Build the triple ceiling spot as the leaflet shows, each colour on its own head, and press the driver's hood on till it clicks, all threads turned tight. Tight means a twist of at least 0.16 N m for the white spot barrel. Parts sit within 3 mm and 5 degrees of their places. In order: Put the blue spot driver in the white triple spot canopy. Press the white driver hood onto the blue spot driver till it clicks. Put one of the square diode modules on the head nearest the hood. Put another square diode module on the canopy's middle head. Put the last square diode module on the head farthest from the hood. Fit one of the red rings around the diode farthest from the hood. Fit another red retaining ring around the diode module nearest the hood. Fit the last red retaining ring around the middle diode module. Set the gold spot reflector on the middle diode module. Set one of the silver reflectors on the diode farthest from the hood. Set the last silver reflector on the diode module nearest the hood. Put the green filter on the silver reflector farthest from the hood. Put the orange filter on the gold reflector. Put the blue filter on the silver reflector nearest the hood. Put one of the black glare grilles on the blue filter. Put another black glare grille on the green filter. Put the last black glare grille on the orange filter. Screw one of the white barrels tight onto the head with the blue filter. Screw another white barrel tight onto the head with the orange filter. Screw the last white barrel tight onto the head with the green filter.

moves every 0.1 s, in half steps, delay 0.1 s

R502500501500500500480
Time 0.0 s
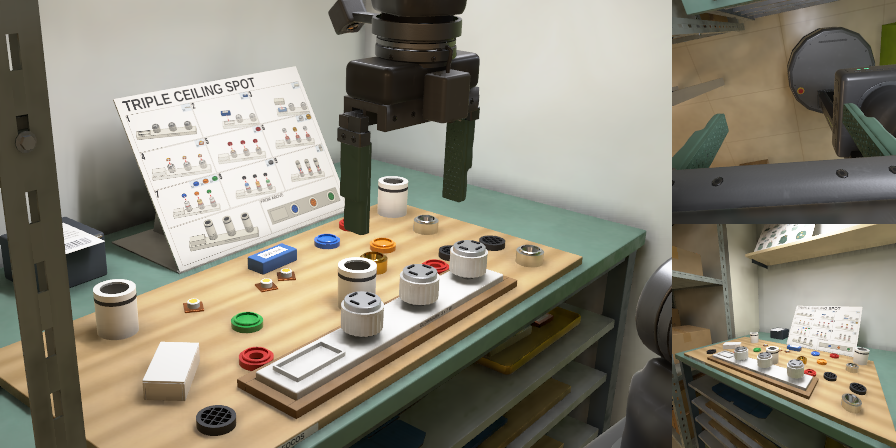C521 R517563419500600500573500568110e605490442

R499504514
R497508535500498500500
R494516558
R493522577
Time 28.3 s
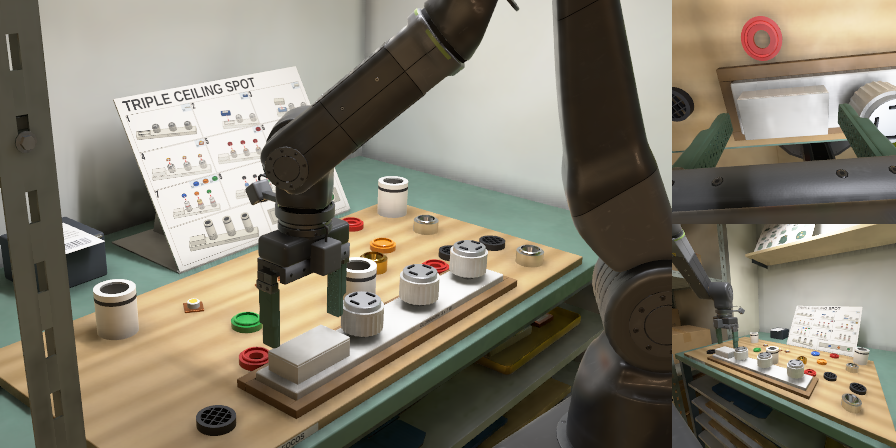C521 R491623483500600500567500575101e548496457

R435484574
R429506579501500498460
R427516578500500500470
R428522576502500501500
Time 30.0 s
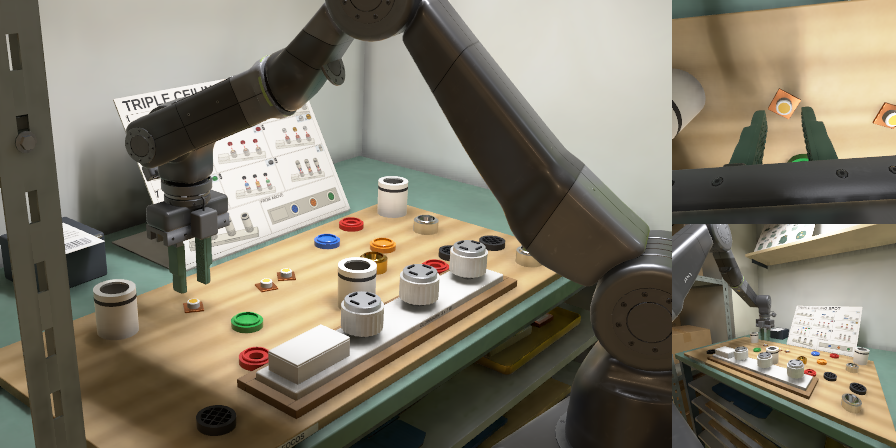C521 R450633528500600500567500575032e514523482

R503524500
R503526500
R503522500
R503516500
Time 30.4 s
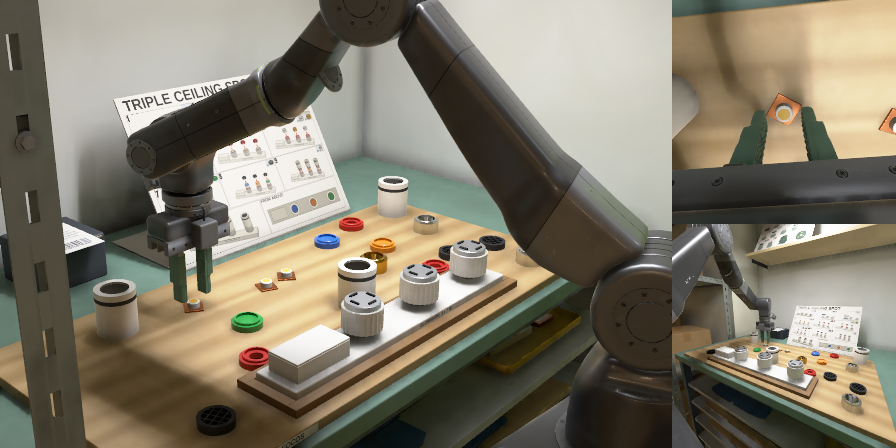C521 R450637528500600500567500575032e512525483

R503512500500500500476
hold
R503502500
hold
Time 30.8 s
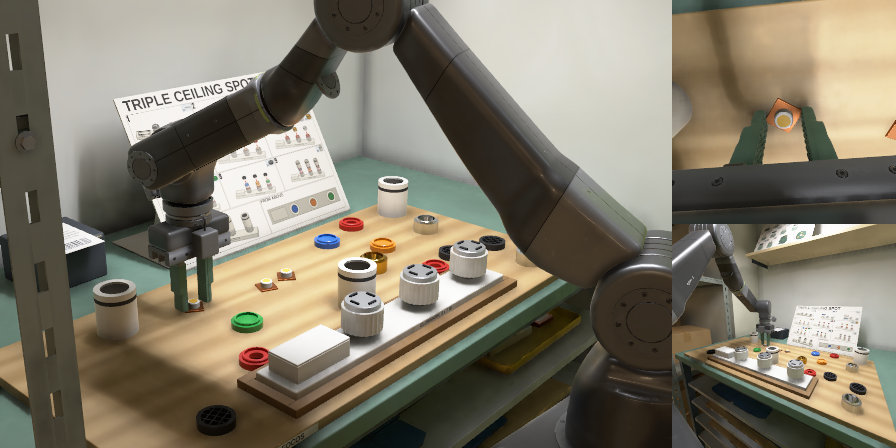C521 R451640528500600500567500575032e511526484

hold
hold
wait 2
R508478496
R520458490500498500500
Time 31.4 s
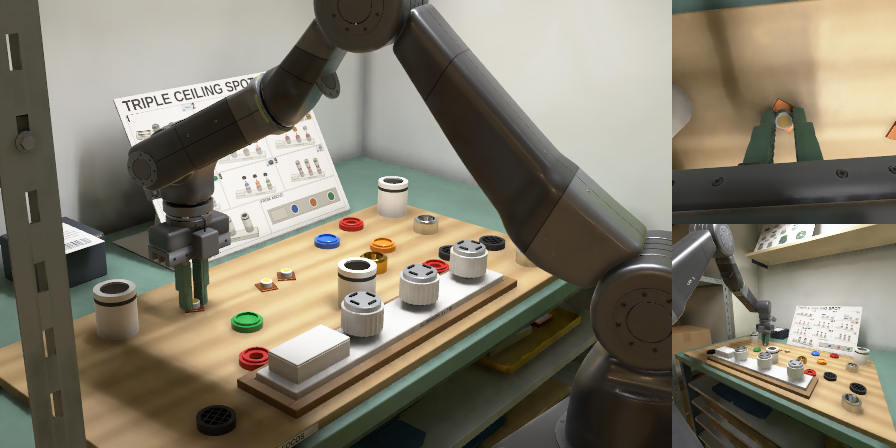C521 R451640528500600500567500575016e511526484

R546450479500490500500
R567450470500482500500
R582452464500480500500
R588458458500478500500
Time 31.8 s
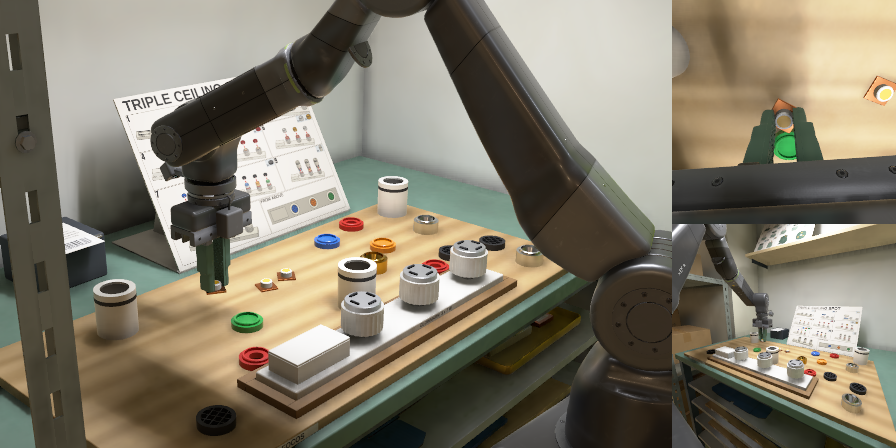C521 R461629523500600501559500580016e520517480

R592462456498478499500
R592464456498478499500
R594464458498478499500
R595466456500478500500
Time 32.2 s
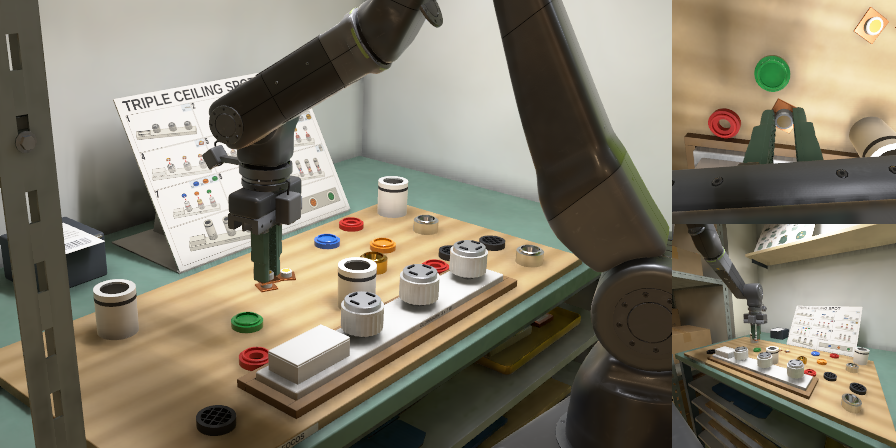C521 R481621513500600500545500589016e536504472

R595466456500480500500
R592468456500480497500
R581472461500478497500
R569480467500478500500
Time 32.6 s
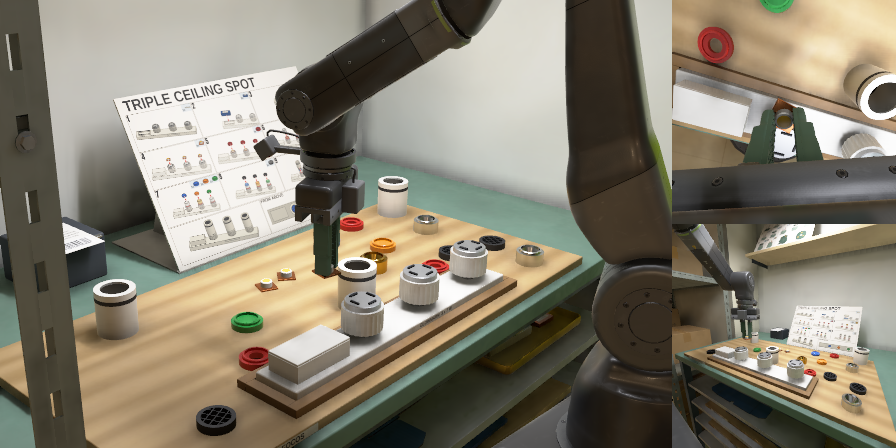C521 R501614504500600500530500595016e555495464

R551494475500478500500
R532504484498480499500
R515506494498488499500
hold
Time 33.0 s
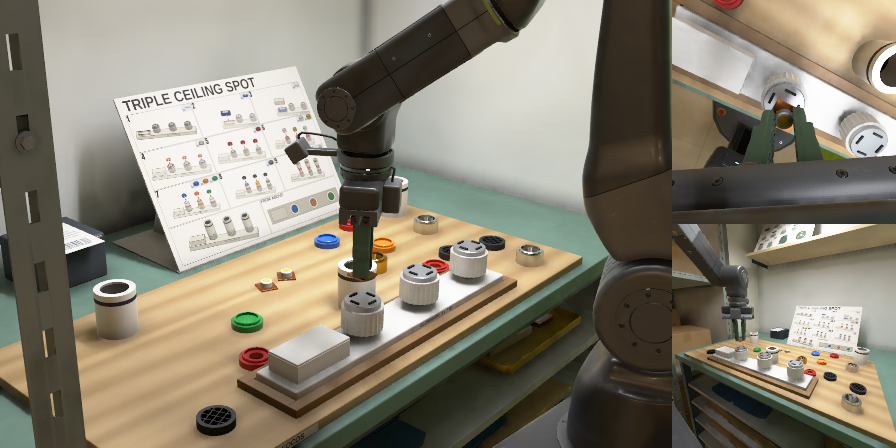C521 R511614499500600500515500599016e565492459

hold
hold
R500512500500498500500
R501526498
R501532498500498500500
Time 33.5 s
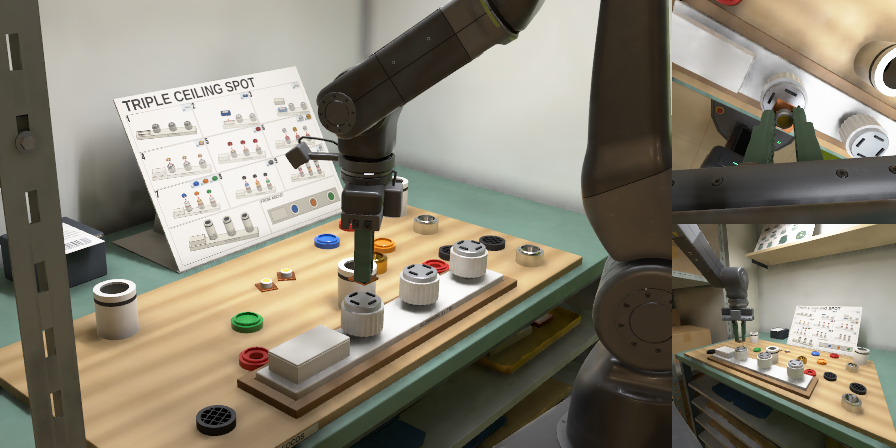C521 R511615499500600500514500599016e565492460

R502528501
R502518501
R502510501
R500504500
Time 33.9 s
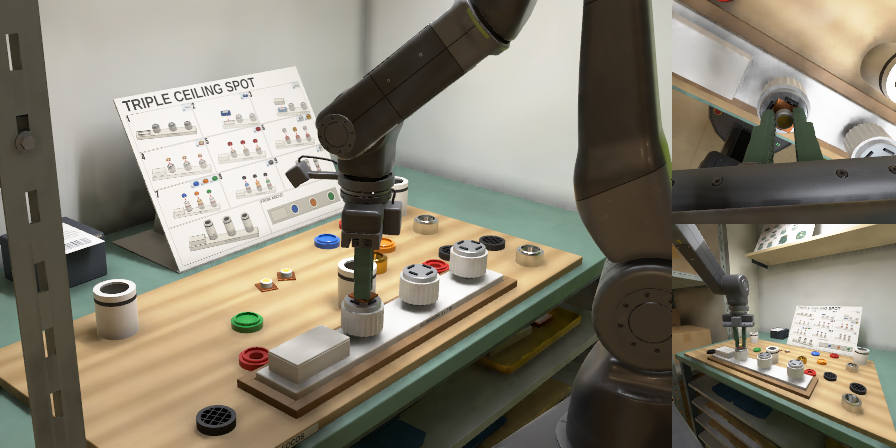C521 R511621499500600500513500599016e560493462

R498500499
R501498498
R502500497
R504500498
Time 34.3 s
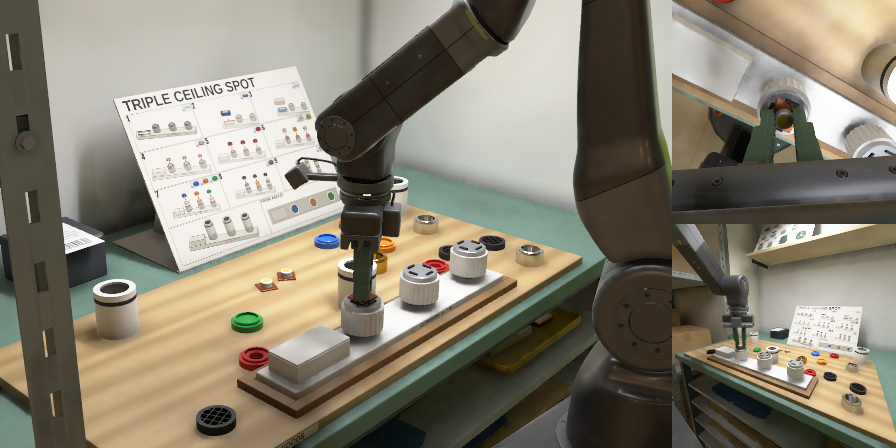C521 R511621499500600500513500599016e559493462

R503500500
R502500501
R502502501
hold
hold
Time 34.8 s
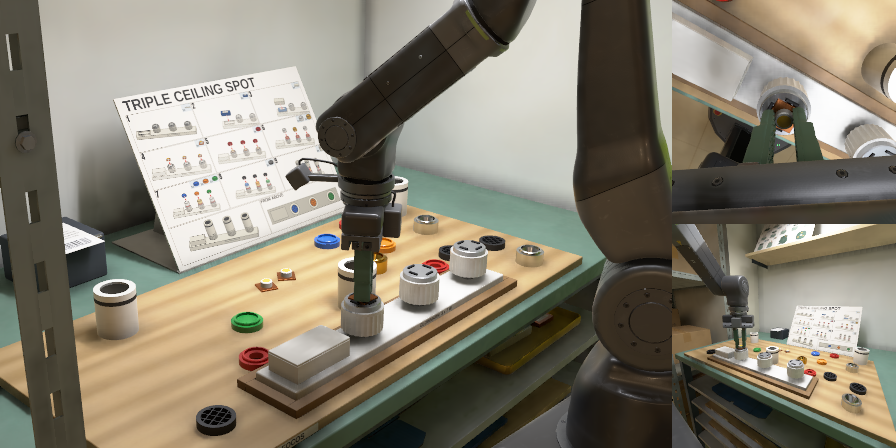C521 R511622499500600500513500599016e559493462

R501500498500500500516
hold
R500498500
hold
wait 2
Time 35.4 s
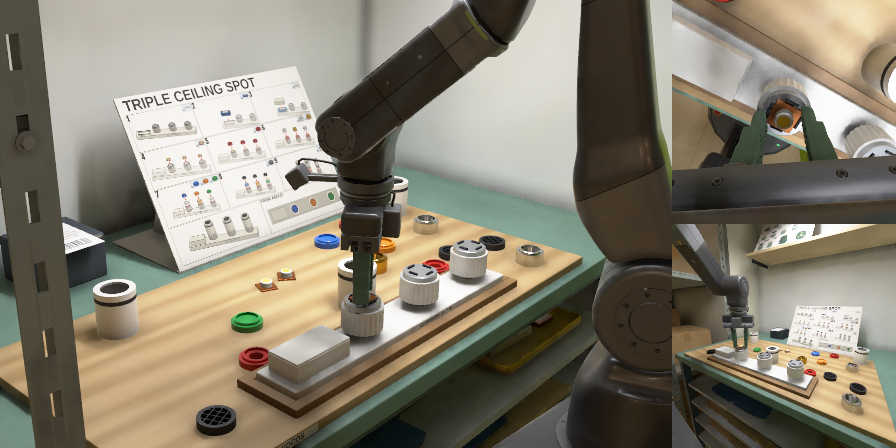C521 R511621499500600500513500599032e559493462

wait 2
R500480503
R496464509500498500500
R477466530502492501500
R459482555500484500500
R449500569500480500500
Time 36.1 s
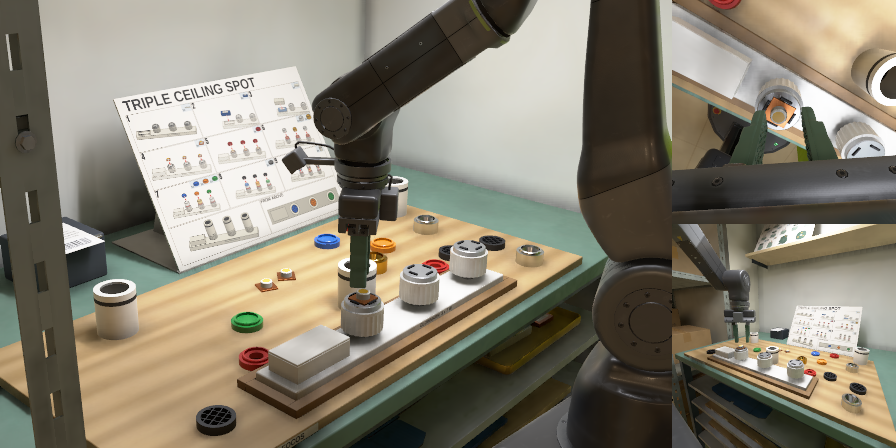C521 R509616502500600500511500599032e561493462

R445514574500480500500
R445522574500480500500
R448526573500480500500
R449526572502480501500
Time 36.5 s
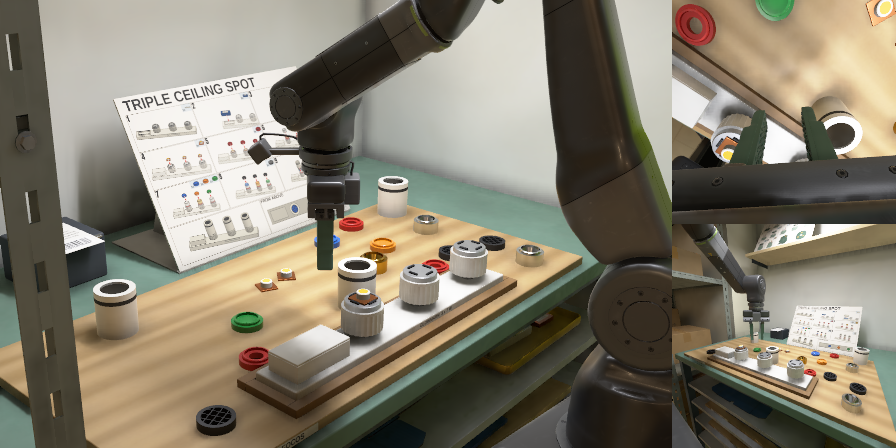C521 R495619520500600499493501600032e545500475

R448528571502480501500
R448528571502480501500
R449530569502480501500
R456528562502480501500
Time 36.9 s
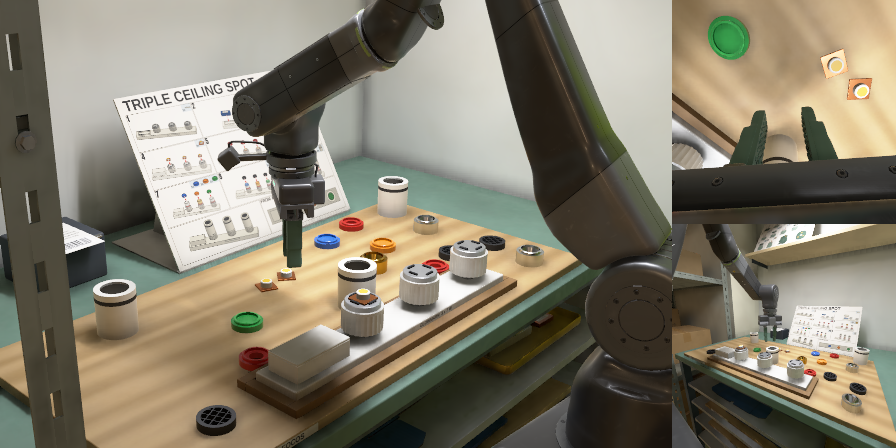C521 R483625536500600499478501598032e532510486

R464526548502480501500
R475524534502480501500
R487522520502482501500
R496512509500490500500
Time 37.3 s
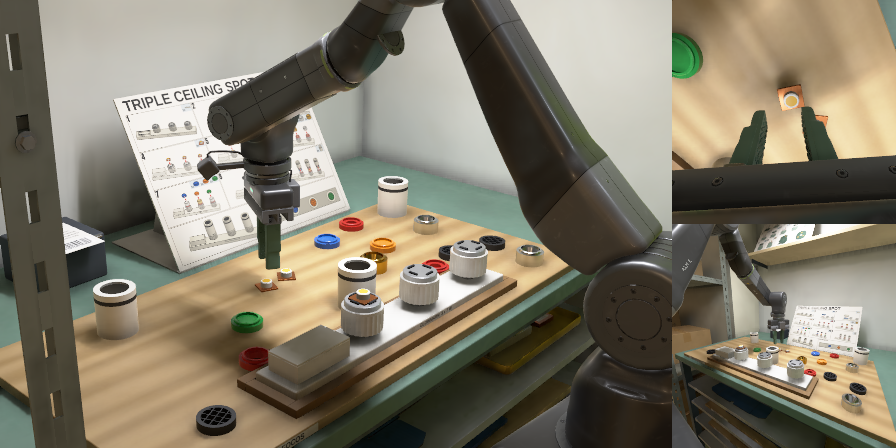C521 R476631546500600500463500593032e526517492

R499502502500496500500
hold
hold
hold
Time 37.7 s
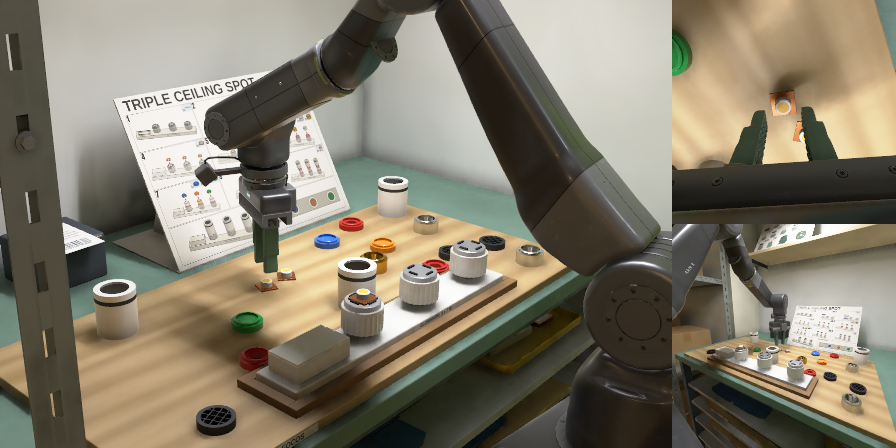C521 R476632546500600500460500592032e526518492

hold
R502498497
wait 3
R503510500
R503524500
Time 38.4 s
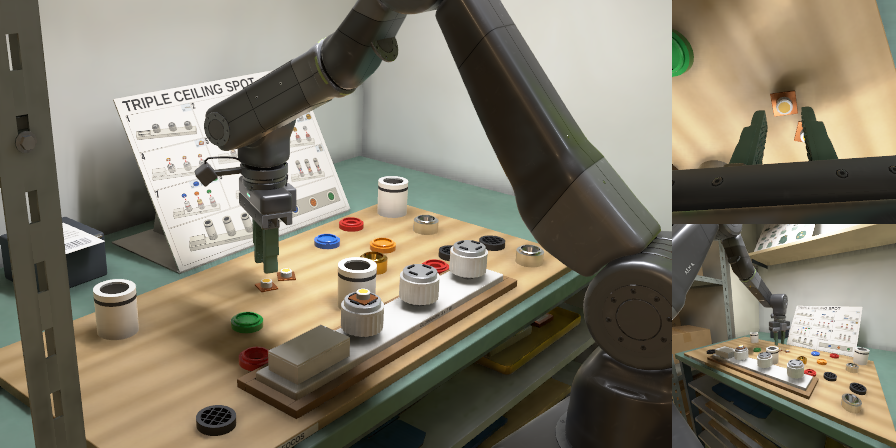C521 R476633546500600500460500592032e526517492

R501528498
R501524498
R501516498
R503510500500500500476
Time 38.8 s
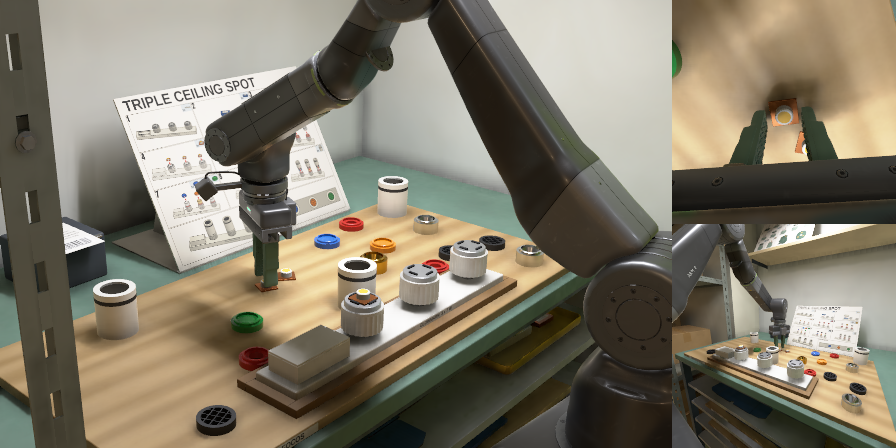C521 R476638546500600500460500592032e524520493

R503506500
hold
hold
R501500498
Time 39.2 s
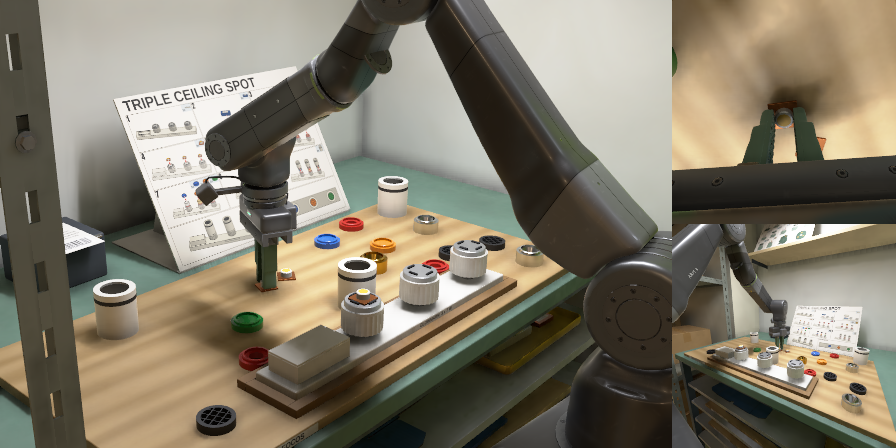C521 R476640546500600500460500592016e523521494

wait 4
R503484500
R504466498502502501500
R515448494502514501500
R530440487500528500500
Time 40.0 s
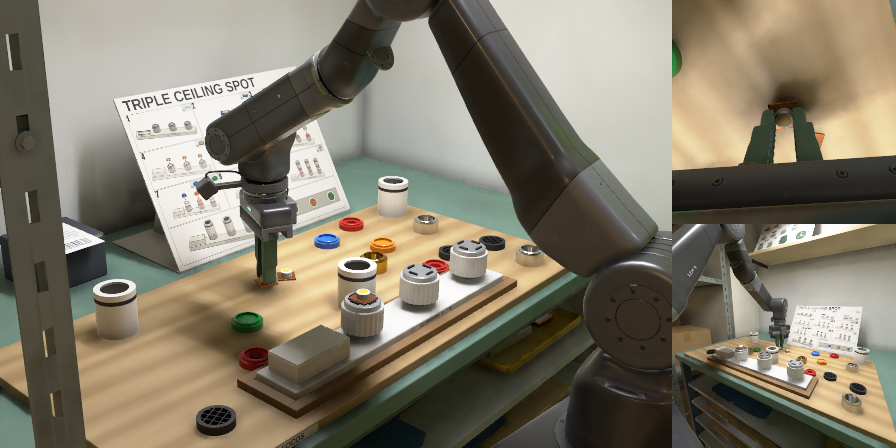C521 R476636546500600500461500592016e524519493

R546444482500534500500
R558452476500536500500
R563460472500536500500
R567466470498534499500
